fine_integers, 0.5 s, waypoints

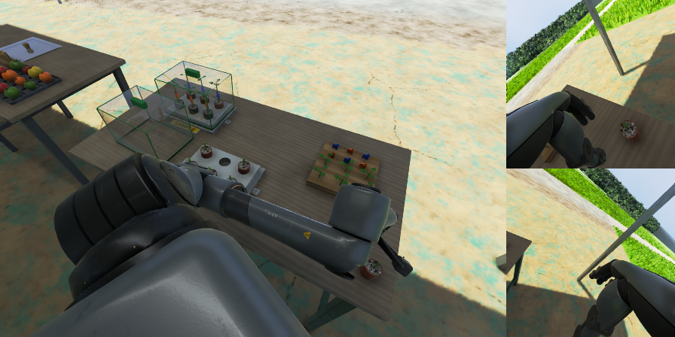R 514 -304 1319, 0 0 -100, 100 0 0, 96, tips 17 -13 122, 29 106 123, 6 107 125, -18 107 121. L 434 71 947, -1 -3 -100, -100 4 1, 52, tips 17 -12 124, 27 -81 125, 6 -81 125, -13 -40 67. Base. Head 52 50. Camera 98 60 1446, 40 50 -77, 78 -62 0
51382,-30370,131870,22218,22204,-17,9600,1684,-1270,12194,2906,10595,12350,560,10699,12461,-1797,10678,12109,43377,7113,94741,21556,-22507,257,5249,1661,-1203,12376,2663,-8069,12488,560,-8135,12516,-1311,-4033,6660,0,0,0,8994,8730

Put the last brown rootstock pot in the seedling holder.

51364,-30368,131875,22221,22213,1,9600,1682,-1267,12195,2905,10593,12351,560,10697,12462,-1797,10676,12109,42286,1604,93364,22197,-22213,-16,5278,1677,-1240,12377,2688,-8084,12489,560,-8144,12514,-1318,-4033,6670,-3,1,4,8984,8729
